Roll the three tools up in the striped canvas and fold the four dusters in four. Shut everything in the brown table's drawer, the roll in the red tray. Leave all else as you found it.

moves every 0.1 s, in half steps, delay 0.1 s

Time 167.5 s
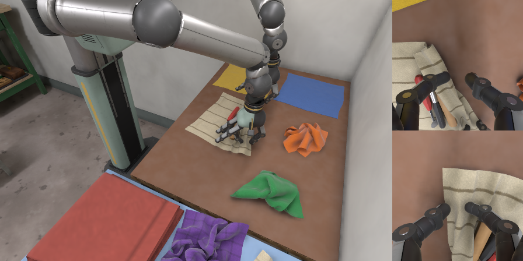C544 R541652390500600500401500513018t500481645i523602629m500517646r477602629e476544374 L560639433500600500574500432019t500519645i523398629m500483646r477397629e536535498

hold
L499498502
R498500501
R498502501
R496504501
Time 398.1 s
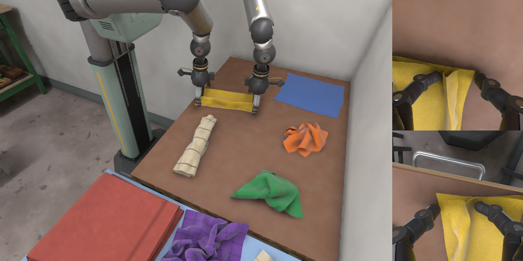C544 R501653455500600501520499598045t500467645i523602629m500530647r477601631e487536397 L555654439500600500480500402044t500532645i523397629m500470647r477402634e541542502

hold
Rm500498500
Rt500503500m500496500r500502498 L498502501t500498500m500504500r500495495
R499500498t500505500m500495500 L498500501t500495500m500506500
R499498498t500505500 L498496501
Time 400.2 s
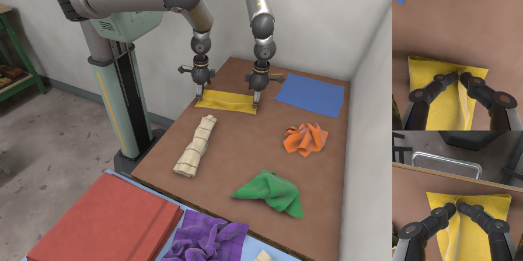C544 R501651456500600500520500598001t500489645i523602629m500507647r477600631e487535399 L556652443500600500480500402000t500512646i523397629m500494648r477402633e543540506

Rt500506499m500494499 Lt500496498m500507497
Rt500505499m500493499 Lt500492496i500502502m500513494r500497497
Rt500506497i500499501m500492496r500502498 Lt500489495i500506505m500518491r500501500
Rt500510496i500497503m500486494r500499500 Lt500488495i500508507m500519491r500504503
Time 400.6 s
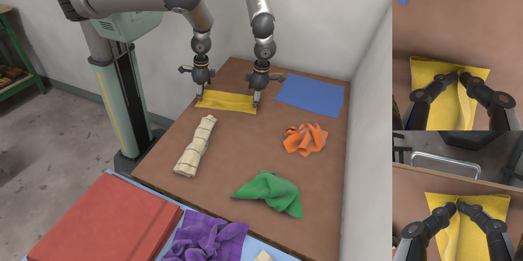C544 R501651457500600500520500598000t500489647i523602629m500507648r477600631e488535400 L556652443500600500480500402000t500511646i523398630m500494648r477403634e544540506

Rt500513494i500494505m500482491r500496504 Li500507506r500505503
R498498501i500494505r500494505 Li500506505r500503502
Ri500494505r500494504 Li500507505r500501501
R498496501i500494505r500495504 Lr500499500
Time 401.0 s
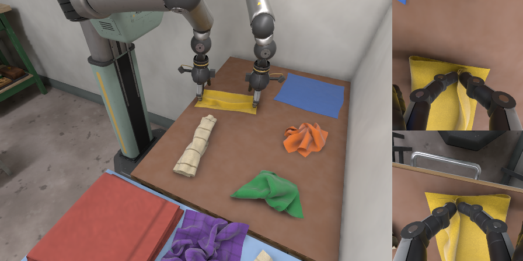C544 R501651457500600500520500598000t500490646i523597633m500507648r477595636e488535400 L556652443500600500480500402000t500511646i523406636m500494648r477412641e544540506

R498494501i500493505r500495503 L496494499
R498490501i500493504r500494504 L495488497i500503502
R498484499i500493504r500496503 L497484495i500504502r500501501
R497482497501500498500i500493504r500495503 L496482493r500502501
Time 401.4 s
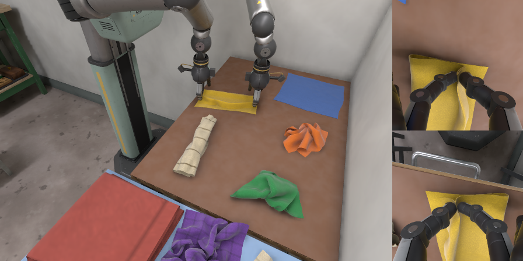C544 R501649457500600500520500598000t500490646i523589639m500507648r477588640e487534399 L556650443500600500480500402000t500511646i523411640m500494648r477411640e543539506

R497484495i500493504r500498501 L496484491
R496486493i500493504r500501499 L495486487i500504502
R495488489i500494503r500499500 L496488486i500505502r500502501
R495490487i500495502r500498501 L496488485i500505502r500503502
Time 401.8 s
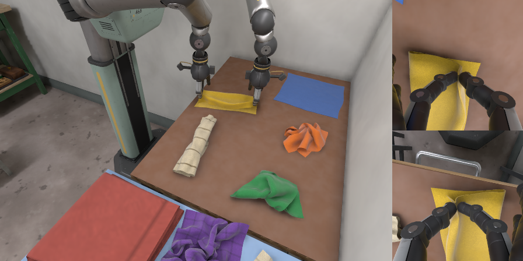C544 R501646455501600500520499598000t500490646i523582643m500507648r477586642e486532397 L555647440500600500480500402000t500511646i523416642m500494649r477413641e543538505

R494492485r500496502 L494490485i500504502r500503502
R494492483r500496502 L495492487i500504502
R495494487 L495494489
R496498493r500497501 L496496493i500502501r500499499
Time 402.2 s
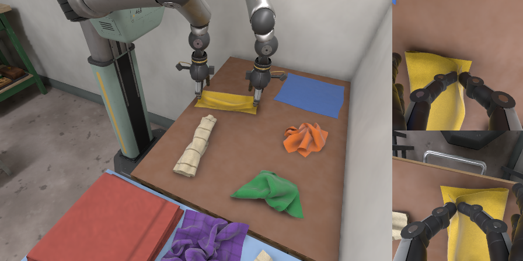C544 R500644452501600501520499598000t500490646i523577645m500507648r477582643e484530394 L555646437500600500480500402000t500511646i523421645m500494649r477416643e541537502

hold
Rr500497501 Lr500499499
Lr500502501
R498498501 Lr500503501
